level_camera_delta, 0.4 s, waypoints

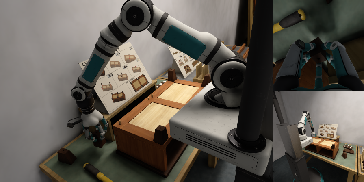R -257 611 751, 8 100 1, 44 -5 89, 32, tips 0 -26 146, 23 -7 146, 12 20 145, -12 19 145, -23 -8 145. Base. Camera 1457, -5 46 89, 99 11 0

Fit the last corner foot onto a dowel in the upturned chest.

R512438488498455500485t500522488i470508481m494477488r508475486l525508484
